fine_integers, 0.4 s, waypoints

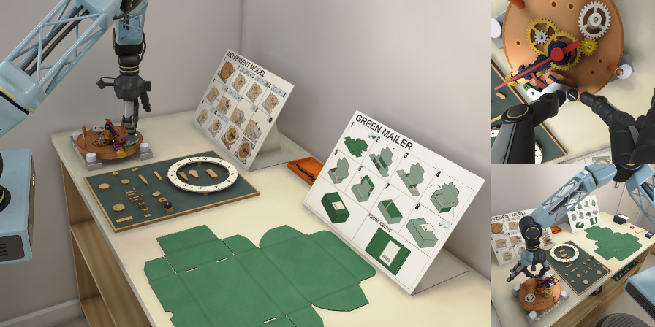R 458 568 85, 0 0 -100, 32 95 0, 22, tips 0 -24 176, 30 125 157, 0 21 179, -30 121 161. Base. Camera 290 -1028 804, 29 83 -47, 95 -31 5
45809,56848,8538,-5054,-30982,21,2165,0,-2381,17593,3034,12484,15680,0,2114,17852,-3034,12052,16071,0,0,0

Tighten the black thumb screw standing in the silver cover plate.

45868,56872,8429,-5119,-30953,43,1405,0,-1847,17591,3034,12421,15695,0,1508,17852,-3034,12498,15716,10,17,0
